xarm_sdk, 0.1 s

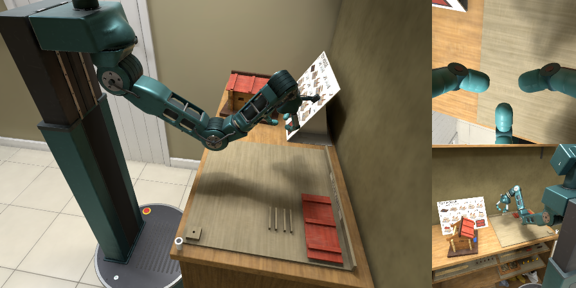R 586 129 178, 4 25 -97, -38 -89 -24, 32, tips 0 -25 137, 21 12 137, -21 12 137. Base. Camera 481 -676 704, -13 77 -62, 99 17 0
arm.set_servo_cartesian([586.0, 129.3, 178.1, -165.9, 3.6, -22.2])
arm.set_gripper_position(185)
arm.move_thumb(0.0, -24.5, 136.7)
arm.move_index(21.3, 12.3, 136.6)
arm.move_middle(-21.0, 12.1, 136.6)
base.move(0.0, 0.0, 0.0)

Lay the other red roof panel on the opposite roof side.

arm.set_servo_cartesian([610.5, 67.9, 164.9, -169.4, 4.1, -30.5])
arm.move_thumb(0.0, -24.6, 136.9)
arm.move_index(21.1, 12.2, 136.4)
arm.move_middle(-21.0, 11.7, 136.6)
base.move(0.1, 0.0, 0.0)
